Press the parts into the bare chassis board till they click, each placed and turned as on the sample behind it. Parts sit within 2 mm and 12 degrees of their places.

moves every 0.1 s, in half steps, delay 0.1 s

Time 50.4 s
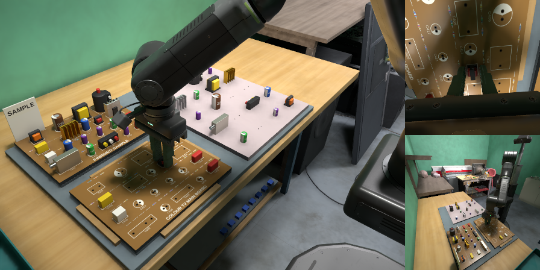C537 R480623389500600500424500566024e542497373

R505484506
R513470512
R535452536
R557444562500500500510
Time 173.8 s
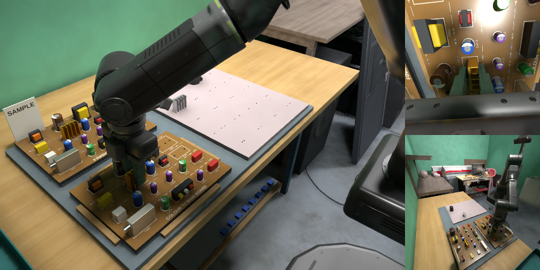C537 R467622373499600501576501435019e538503364

hold
R503496500499502498510
R503498500500500500509
hold
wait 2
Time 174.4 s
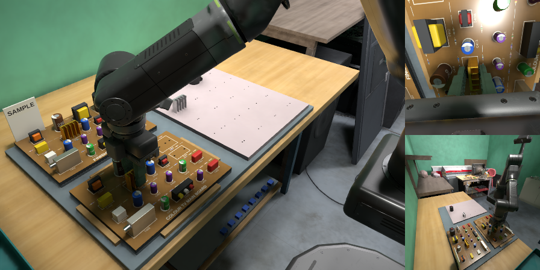C537 R467622373499600501576501435029e538502364

R501496502
R501484502
R501468502
R505448509
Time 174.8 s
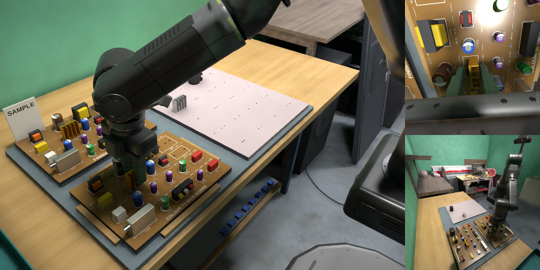C537 R467619373499600501576501435028e538502364

R511438525
R516452560
R524480590499502498506
R528496610
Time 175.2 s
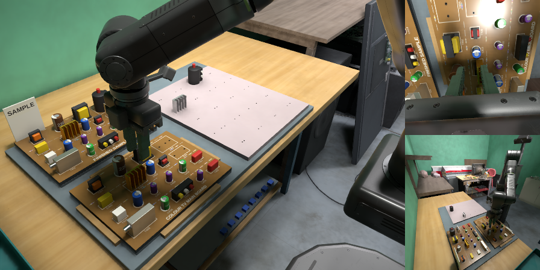C537 R469609382499600500576501435028e543496368

R530498616
R531498618
R531498618
R531498618
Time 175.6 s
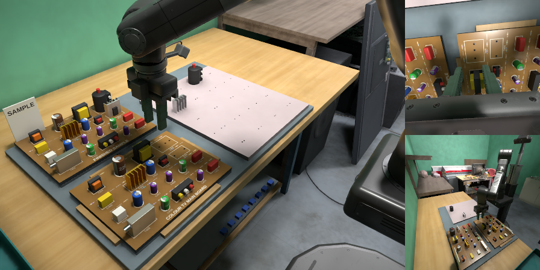C537 R476609408500600500576500435034e545494381

R530498619
R530498619
R530500613500498500500
R526508596
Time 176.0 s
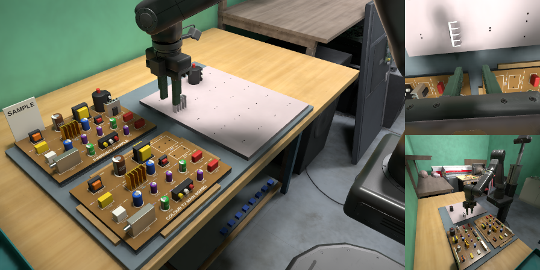C537 R482609434500600500576500435034e547495395

R518514571
R511520538
R506520513
R504514502
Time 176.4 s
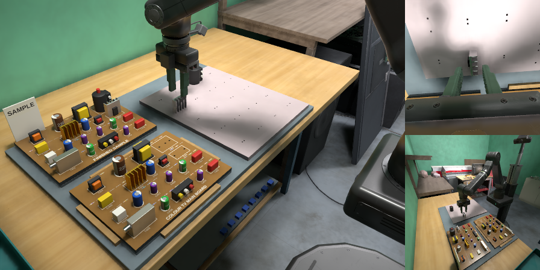C537 R485613447500600499576500435034e547499404

hold
hold
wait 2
R500498500
hold
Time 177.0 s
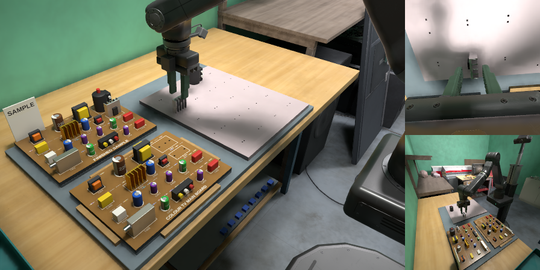C537 R486614448500600500576500435034e546499404

R502500499
hold
R502498499
hold
R502500499
R502506499
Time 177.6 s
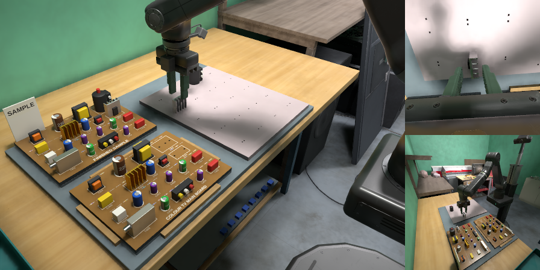C537 R485614447500600500576500435034e546500404

R503514500500502500500
R503522500
R503526500
R502526499
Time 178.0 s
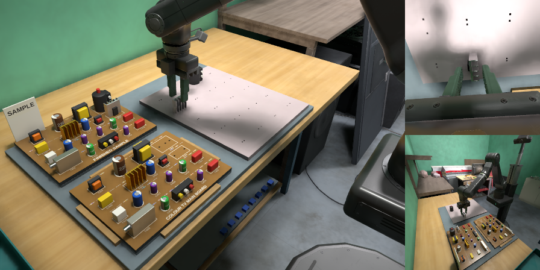C537 R485617447500600500576500434034e545501405

R502522499
R502512499
R503506500500500500466
hold
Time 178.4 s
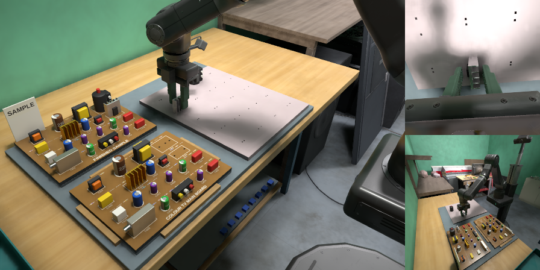C537 R485622447500600500576500434034e543503406

hold
hold
hold
hold
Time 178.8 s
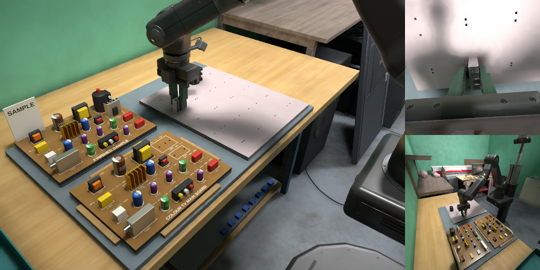C537 R485622447500600500576500434019e543504406

R502496499
R502482499
R503466497500496500500
R504464492500484500500
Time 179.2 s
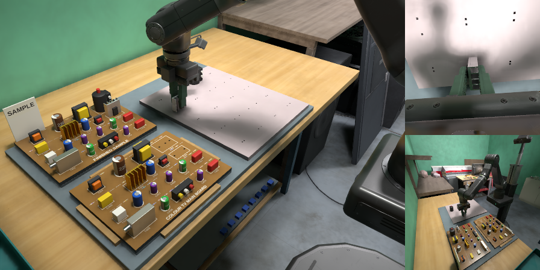C537 R485620447500600500576500435019e543503405

R501472483500468500500
R503486469500442500500
R503494458500422500500
R504498452500414500500
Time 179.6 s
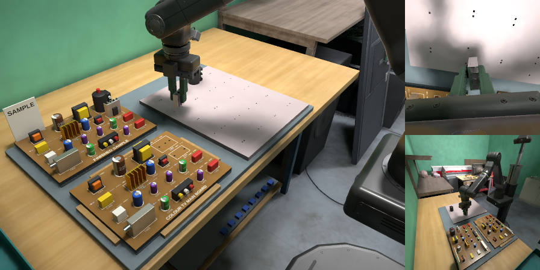C537 R486615442500600500593500464019e546499402

R505498454500410500500
R504498452498410501500
R504498452498410501500
R504498452500410500500
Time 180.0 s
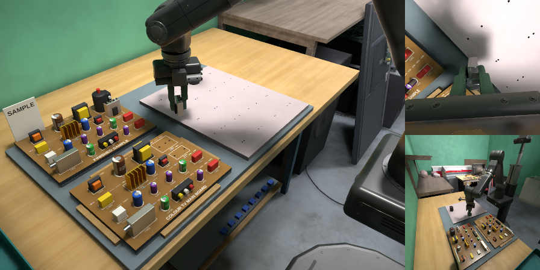C537 R486615431500600500595500531019e547496397

R505498454500412500500
R505498454499412498500
R504498452500410500500
R504498452500410500500
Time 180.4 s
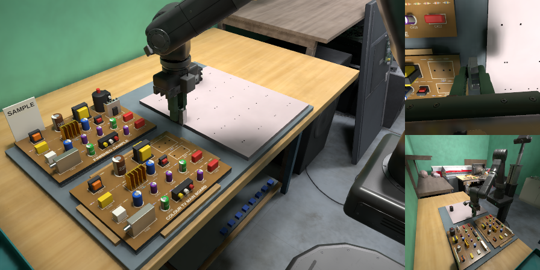C537 R487615421500600500553500585019e547494391

R505498454498410501500
R505498454497410500500
R505498454500410500500
R505498454500410500500
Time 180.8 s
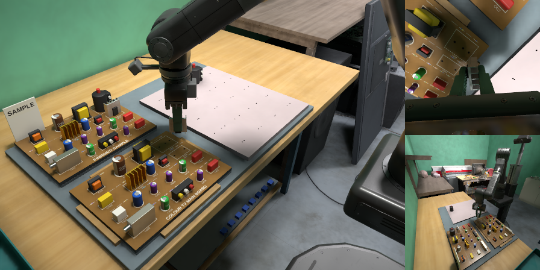C537 R487615410500600499487501599019e548492385

R505498454500412500500
R503500461500424500500
R503504469498440501500
R503512482498464501500
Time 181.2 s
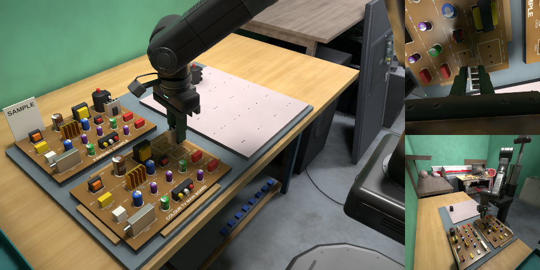C537 R487616401500600500432500573019e549491380

R505518493
R504512499500498500500
hold
hold
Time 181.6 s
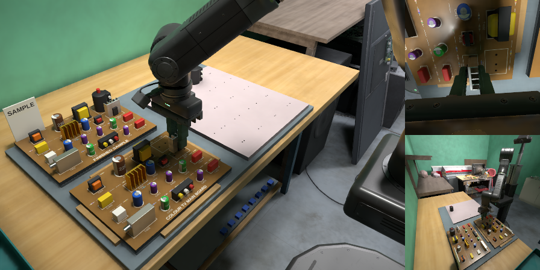C537 R488619399500600500424500565019e547492379

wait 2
R500504500
R500508500
R504506502
R505502503
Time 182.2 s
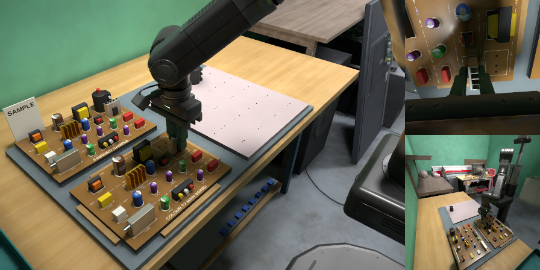C537 R488620399500600500424501565019e547493379

R504506502500500500500
R502512499
R502520499
R502528499
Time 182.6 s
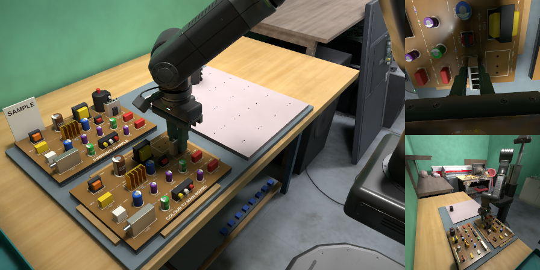C537 R488621399501600500424501565019e546494379

R502530499
hold
hold
R501518502
R501506502
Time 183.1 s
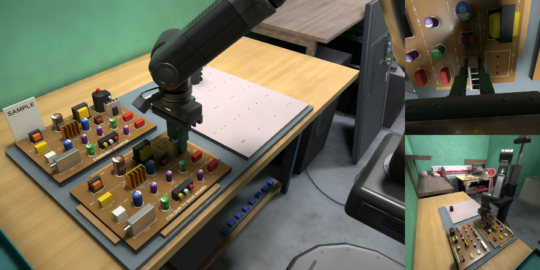C537 R488621399501600499424501565019e545494379

R501500502
R500496500
hold
R500494500
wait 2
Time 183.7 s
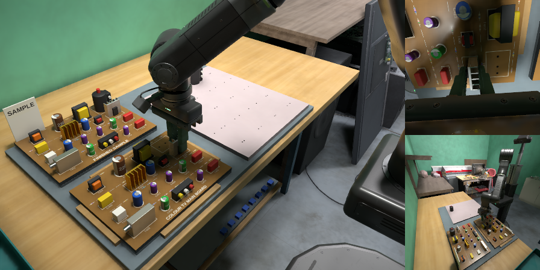C537 R488621399501600499424501565019e546494379

R500496500500500500510
R500498500500500500509
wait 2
R503498500
R503496500
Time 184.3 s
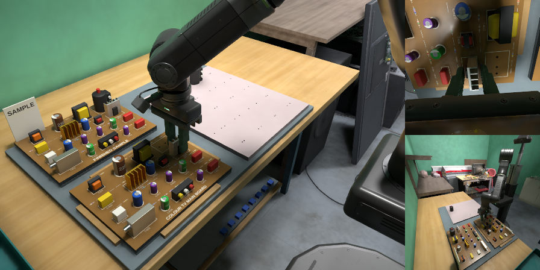C537 R487621399501600499424501565028e546494379

R503484500
R504466505
R506442519
R506426542500500500524
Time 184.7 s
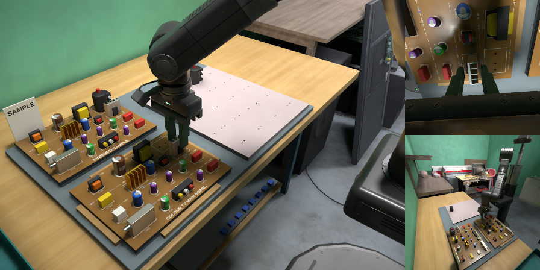C537 R488616400501600499424501565028e548492379

R508444577
R510474607
R511492622
R513496623501500502500
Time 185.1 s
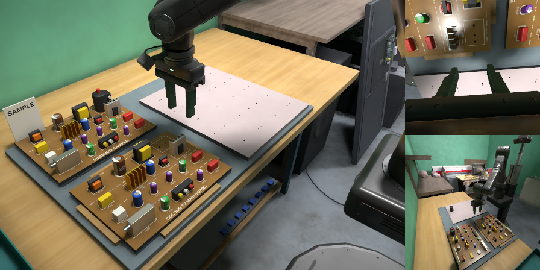C537 R489607419501600499424501565052e553488387

R513498623
R513500623
R511500624
R511500624
